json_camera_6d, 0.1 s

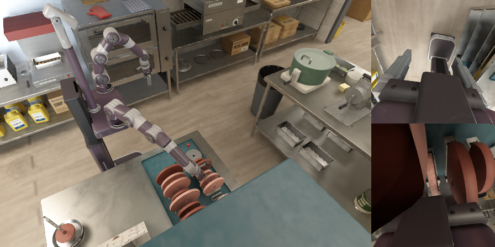R 113 334 1449, 42 39 82, -50 -66 57, 30. L -312 -355 1807, 0 67 75, 46 66 -59, 94. Base. Camera 1398, 0 -67 -75
{"right": {"position": [0.113, 0.334, 1.449], "rotation": [-0.761, 0.645, 0.076, -0.499, -0.655, 0.567], "gripper": 0.030}, "left": {"position": [-0.312, -0.355, 1.807], "rotation": [0.890, -0.340, 0.304, 0.456, 0.663, -0.593], "gripper": 0.094}, "base": [0.000, 0.000, 0.000]}

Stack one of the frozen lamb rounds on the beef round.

{"right": {"position": [0.113, 0.334, 1.449], "rotation": [-0.757, 0.648, 0.078, -0.499, -0.652, 0.571], "gripper": 0.000}, "left": {"position": [-0.312, -0.355, 1.807], "rotation": [0.890, -0.340, 0.304, 0.456, 0.663, -0.593], "gripper": 0.094}, "base": [0.000, 0.000, 0.000]}
